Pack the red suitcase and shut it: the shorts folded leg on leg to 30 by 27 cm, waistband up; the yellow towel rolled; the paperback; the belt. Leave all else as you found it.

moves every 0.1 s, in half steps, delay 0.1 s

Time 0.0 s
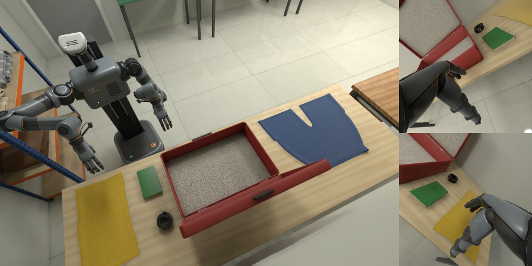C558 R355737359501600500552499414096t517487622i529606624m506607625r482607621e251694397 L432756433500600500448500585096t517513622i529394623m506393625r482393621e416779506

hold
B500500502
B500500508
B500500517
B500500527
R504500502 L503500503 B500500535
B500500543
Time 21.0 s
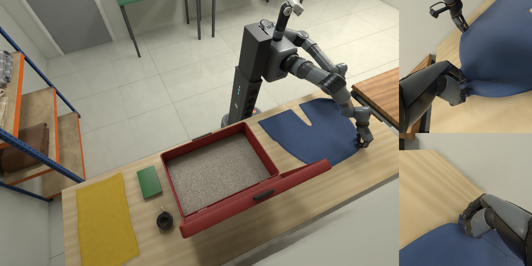C558 R748787404502600499539498408000t518549617i525561623m506562622r486564621e663685433 L740788496501600500461500592001t518454618i525438623m506436623r486436621e681725590

R498510504t502511495i499487496m500495499r500496500 L503510494t502484493i499514496m500507499
R497510506t502511496r500496500 L503510494i499514495m500507498r500502500
R497510506t503513494i499486495m500494498 L503510494t502482492i499515495r500502500
R498510504t503514493i499485495 L503510494i499516494m500507497r500502500
R498510504t503515492m500493498r500498500 L503510494
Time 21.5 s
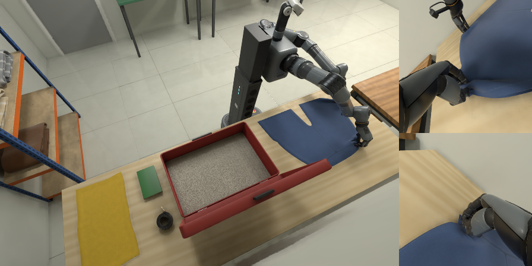C558 R747787405502600498539498408000t517550618i525560623m506560623r486559621e663685433 L741787495501600500461501592000t518454619i525438624m506438624r486440621e680725588

R500512506i499485494 L503510494t502481491m500508497r500501500
R500510506i499485494m500493498r500498500
Rt504516492i499484494r500498500 Lr500501500
Li499517494
Rm500493497r500498500 L501508499
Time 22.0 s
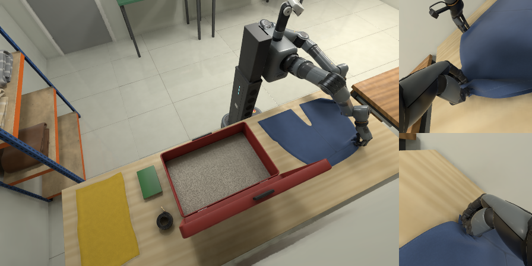C558 R747787406502600498539498408000t517550618i525559624m506559624r487557621e663685433 L741787494501600500461501592000t518454619i525438624m506438624r486442621e680725587

Rt504517491i499484494m500492497
Li499518494
L501510499
Ri499483493r500498499 Lr500501500
R501510501m500492497 Lt502480490m500509497
hold
Li499518493
Rt504518490m500492496
Lt503479490r500501500
R500508503 L501506499
R500504503 L500500497m500509496
R499496501503500503500 L497490494t502479489i498519493e506478497
R497486500 L494476494e507460504
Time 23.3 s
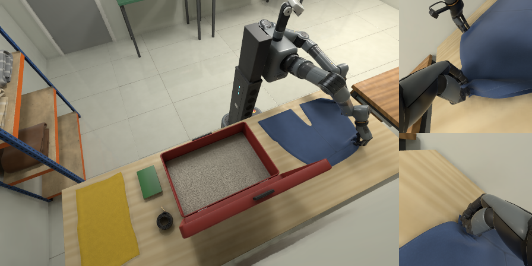C558 R747786406501600499539498408000t516550619i525558624m506559624r487555621e662685433 L741787494500600500461500592000t519454620i525438625m506439624r487444621e681723587

R494480500 L493466496m500509496e508456503
R494474500501500501500 L492464497i498520492r500501500e507458502
R494474500 L492466497t503478489e506452497
R496476498501500501500t504516492m500492497 L492466494500502503500e502458496
R496480498 L494470497e500472500
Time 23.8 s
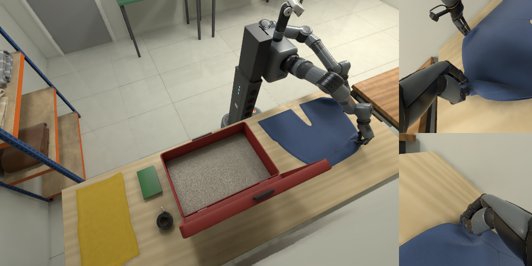C558 R745780406500600500539501408000t516553618i524554623m506559624r487555621e658682433 L739777492500600501461499592000t519454620i525437625m506439624r487445621e682711588

R497484500r500499500 L494476497m500509496e501490501
R497490500i499486494m500491496 L497486500i498521492e501492501
R499496501t505516491 Le500496500
L500498500
Ri499484493 Lm500510496
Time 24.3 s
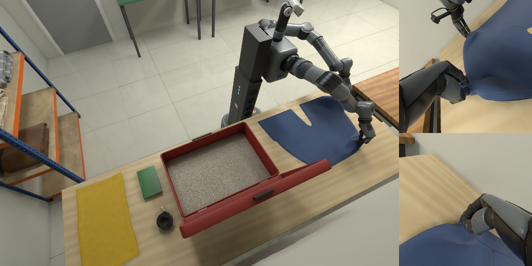C558 R745778406499600501539501408000t516553618i524556624m506559624r487554621e656682433 L738774492499600501462499592000t519454620i525437625m506439624r487445621e682709588

L500500500
hold
Rr500499500
Lr500501500
R499498499 L497496500
R497494494 L493488498
R495488489 L489476497e498470504
R493484484 L485466495e499456501
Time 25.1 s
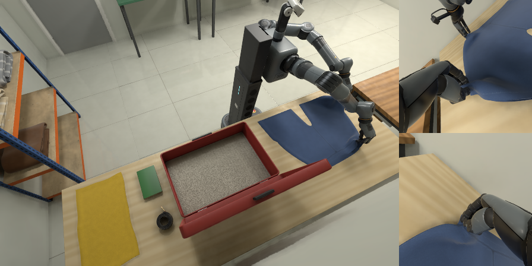C558 R745777404499600501539501408000t516553618i524556624m506559624r487553621e656681433 L737772492499600500462499592000t519454620i525437625m506440624r487446621e682706588

R492482480 L483462494500498500500
R492484480 L480462494
R493484481 L480462494
R493480481 L480462494
R492480480 L480462494
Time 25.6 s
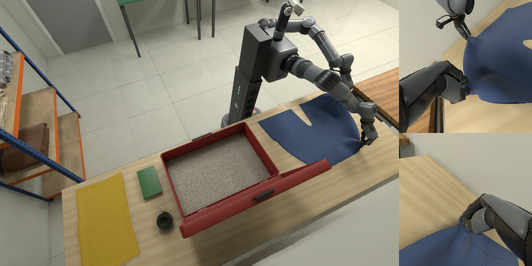C558 R743773400499600501539501408000t516553618i524556624m506559624r487553621e653679434 L733762490499600500461499592000t519454620i525437625m506440624r487446621e682698590

R492482480 L480460494
R493482481 L480460494
R495482480 L483460494
R495484483 L485466495
R495488486 L486474497499500499500e496476501
